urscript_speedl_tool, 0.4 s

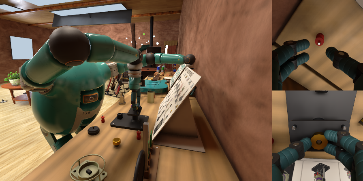R -6 239 598, 0 100 -1, 15 1 99, 17, tips 0 -17 145, 12 18 146, -12 16 146. L 365 260 883, 7 100 3, -92 7 -38, 24, tips 0 21 146, 12 -20 147, -12 -21 146. Base. Camera 328, 0 26 97, 100 1 0

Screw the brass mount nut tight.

speedl(in_tool([0.003, 0.001, 0.000, 0.00, 0.00, 2.03]), a=5) # right
rq_move(251) # right
set_thumb([0.000, 0.000, 0.000]) # right
set_index([0.000, 0.000, 0.000]) # right
set_middle([0.000, 0.000, 0.000]) # right
speedl(in_tool([0.000, 0.000, 0.000, 0.00, 0.00, 0.00]), a=5) # left
rq_move(205) # left
set_thumb([0.000, 0.000, 0.000]) # left
set_index([0.000, 0.000, 0.000]) # left
set_middle([0.000, 0.000, 0.000]) # left
set_base([0.000, 0.000, 0.000])
